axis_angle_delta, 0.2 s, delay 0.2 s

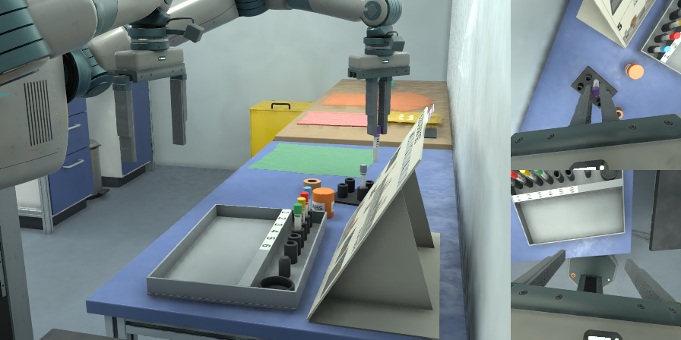R 441 25 229, 0 0 -100, 0 -100 0, 128. L 680 506 190, 1 2 -100, -63 -78 -2, 15. Base. Camera 1104 -783 472, -48 84 -27, 87 49 -1

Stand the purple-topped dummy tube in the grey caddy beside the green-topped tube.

right position: 0.0 0.0 0.0; rotation: 0.62 -0.78 0.06 0.1
left position: -1.5 -11.4 -0.1; rotation: -0.98 0.22 0.02 0.5; gripper: 1.1
base: 0.0 0.0 0.0
